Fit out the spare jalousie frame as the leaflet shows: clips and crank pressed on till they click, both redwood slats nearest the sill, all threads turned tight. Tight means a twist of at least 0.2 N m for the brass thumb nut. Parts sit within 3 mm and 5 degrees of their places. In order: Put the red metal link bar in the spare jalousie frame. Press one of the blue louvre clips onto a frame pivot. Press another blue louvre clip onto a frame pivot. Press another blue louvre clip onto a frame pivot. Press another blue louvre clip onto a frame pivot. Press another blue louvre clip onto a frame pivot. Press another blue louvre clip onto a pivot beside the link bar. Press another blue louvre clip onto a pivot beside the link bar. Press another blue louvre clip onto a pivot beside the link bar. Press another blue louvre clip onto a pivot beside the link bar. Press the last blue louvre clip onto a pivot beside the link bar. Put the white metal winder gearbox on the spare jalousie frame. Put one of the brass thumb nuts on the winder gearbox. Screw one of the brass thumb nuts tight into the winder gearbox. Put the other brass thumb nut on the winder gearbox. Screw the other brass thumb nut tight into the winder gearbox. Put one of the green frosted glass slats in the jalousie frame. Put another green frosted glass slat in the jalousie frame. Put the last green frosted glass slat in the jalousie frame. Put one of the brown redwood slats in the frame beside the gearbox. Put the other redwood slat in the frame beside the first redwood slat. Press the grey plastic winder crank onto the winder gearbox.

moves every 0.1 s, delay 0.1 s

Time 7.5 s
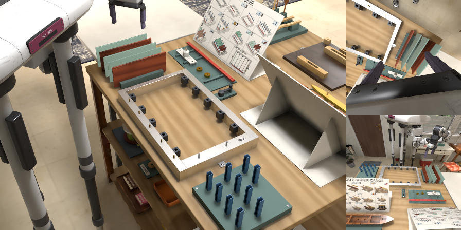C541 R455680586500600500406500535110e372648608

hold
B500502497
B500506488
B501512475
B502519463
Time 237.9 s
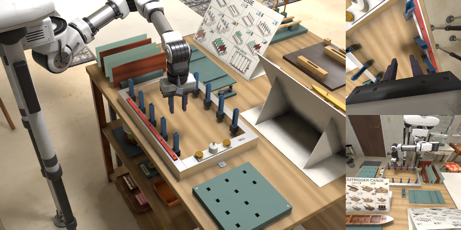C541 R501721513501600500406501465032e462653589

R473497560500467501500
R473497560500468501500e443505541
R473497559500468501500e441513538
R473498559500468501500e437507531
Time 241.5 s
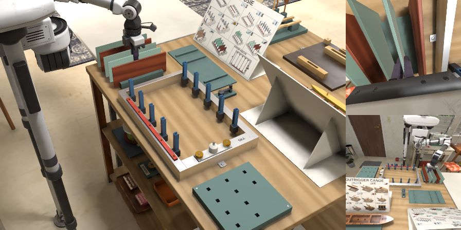C541 R456731606500600500552500414006e368657616

R503450496
R509447487e508484497
R516449475e520495504
R525462462e534492506
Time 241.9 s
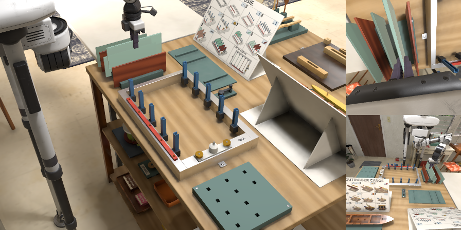C541 R458712604500600500552500415006e369649613

R531475453e546494508
R534486448e554498508
R535491446e558498504
R535493446e563503501
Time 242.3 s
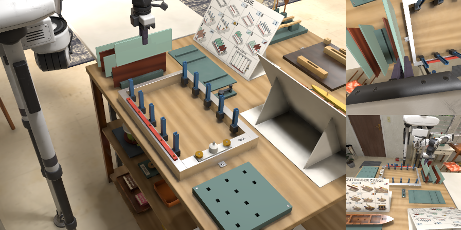C541 R470700585500600500552500414006e387647617

R534492445e563500496
R534493445e562493488
R535492446e564499485
R535492446e564503480
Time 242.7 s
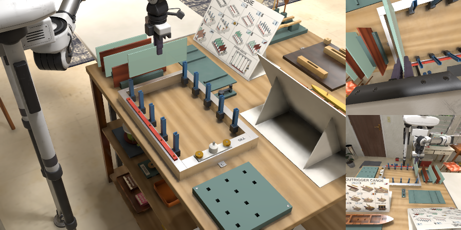C541 R486697563499600500552500414006e413646615

R534494447e558497474
R531499451
R526504459
R516512475
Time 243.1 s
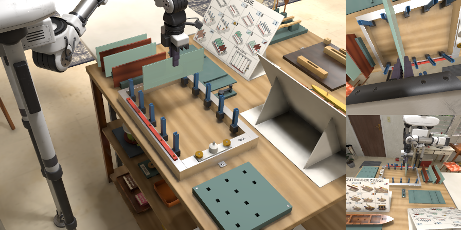C541 R500695540499600500552500414006e439645605

R507517490
R501514498
R500508500
hold
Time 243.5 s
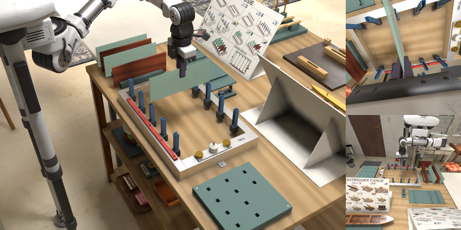C541 R505701534500600500552500414006e446646601

hold
R500499501500499500500
hold
hold
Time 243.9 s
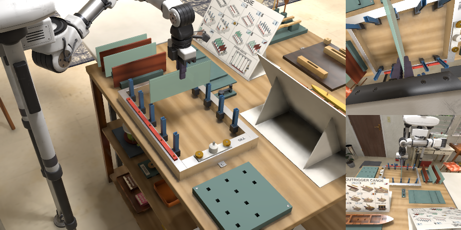C541 R505702534500600499552500415006e446647601

hold
R500500500
R500502501
R500506500
R499509500
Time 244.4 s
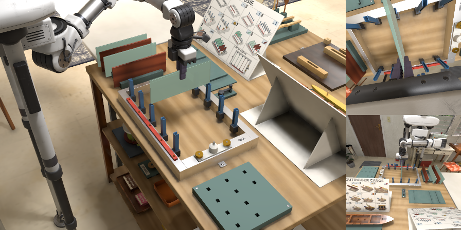C541 R505703534500600500552500415006e446647601

R499511500
R500514500
R500519500
R500522500
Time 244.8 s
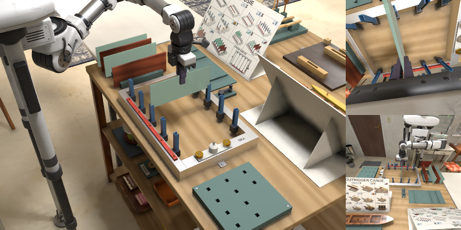C541 R505709534500600499552500415006e446649602

R500521500
R499520500
R499516500
R500512500
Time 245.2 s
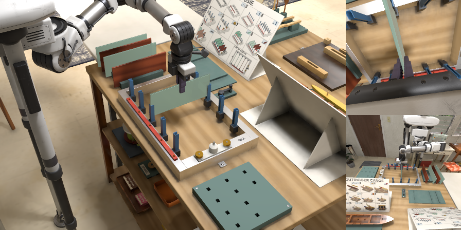C541 R505719534500600499552500415006e447653603

R500508500
R500506500
hold
R500501500
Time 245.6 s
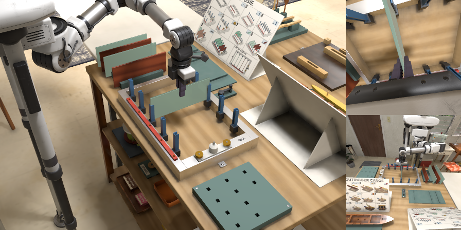C541 R505722534500600500552500415006e448655603

hold
hold
R500499500
hold
hold
hold
R500500500500500500510
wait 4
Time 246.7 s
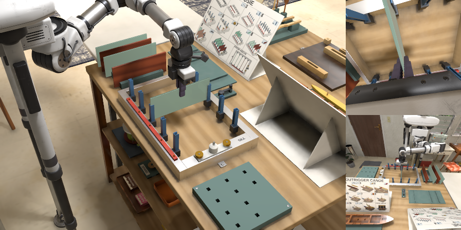C541 R505722534500600500552500415013e448655603

hold
R500495500
R500481500
R500464501
R498450504
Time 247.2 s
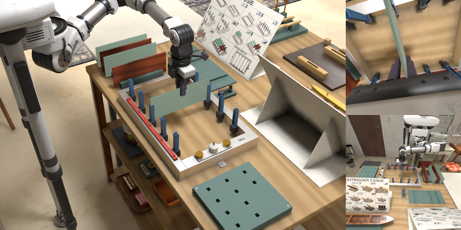C541 R505719534500600500552500415016e447653603

R492450512500500500503e485488506
R481469531e470501520
R471491548
R465506555
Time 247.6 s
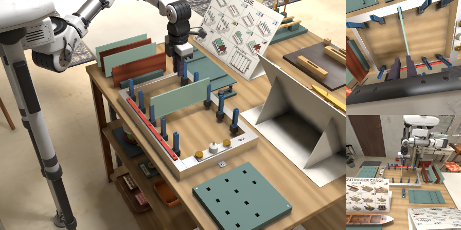C541 R501700540500600500552499415019e440648606

R464511555
R465514555
R466513556500500500504e439520519
R465513556e438522514
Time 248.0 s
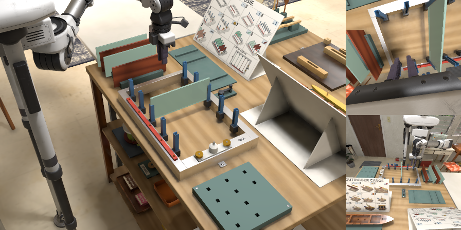C541 R486704563500600499552499415019e415654617

R465513556e439521508
R465513555e440520503
R465513555501501501504
R465513555
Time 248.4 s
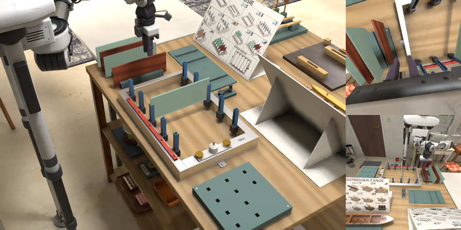C541 R471710586501600499552499414023e388663621

R466514555
R466516554
R471521545
R483530526
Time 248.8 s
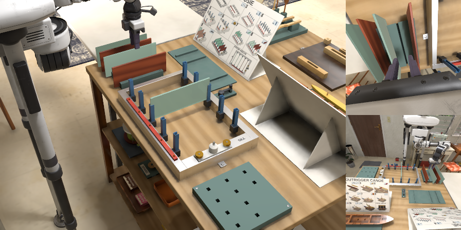C541 R455716609500600499551499414027e367670618

R494536510
R500533502
R501524499
R501513499e499510501
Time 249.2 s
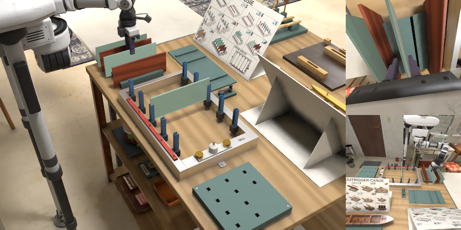C541 R450729616500600499551500414027e361677616

R500506499
hold
R500500500
hold
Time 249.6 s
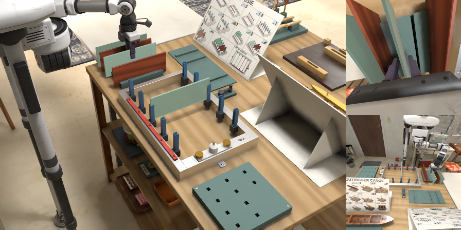C541 R451733616500600500551500414027e361680616

hold
hold
hold
R499500500500500500473
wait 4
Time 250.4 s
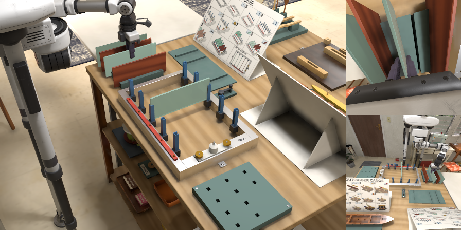C541 R450733616500600500551500414010e361680616

hold
R500498500
R500487500
R500474500
R502460498
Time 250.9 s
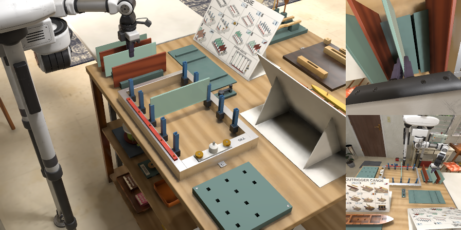C541 R450731616500600500551500414006e361679616

R505452493
R513452480e516468503
R522458466e524456502
R530470455e534461504
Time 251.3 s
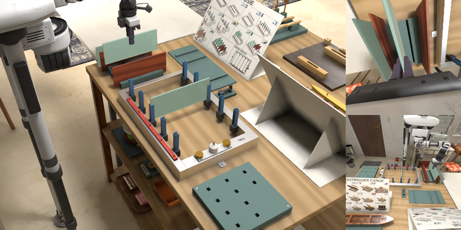C541 R453713612500600500551500414006e365668617

R533480450e542473505
R535486447e548480505
R535487447
R535487447e555487501
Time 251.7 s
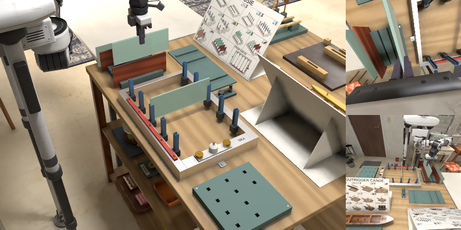C541 R467703592500600500551500414006e382655618

R535487447500499499500e558490497
R535487447
R534488447
R531493451
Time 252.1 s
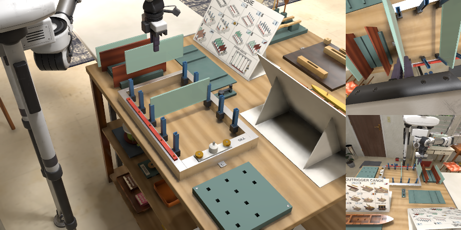C541 R482698570500600500552500415006e406649617

R526500459e547500487
R517510475
R508517489
R501514498
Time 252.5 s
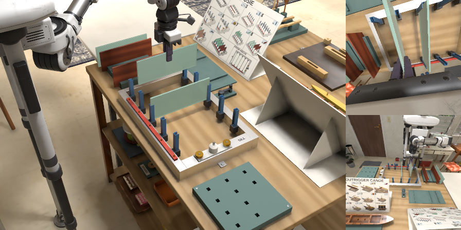C541 R493698553500600500552500414006e426647612

R499507500
hold
hold
hold
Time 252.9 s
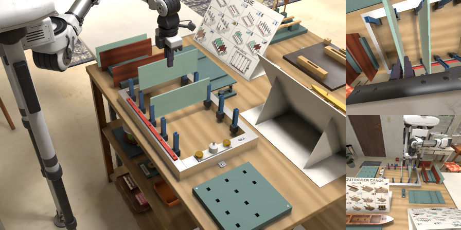C541 R494702553500600500552500415006e427648612

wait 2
R501501500
R501503499499501500500
R501505499
R500507500
R500511500
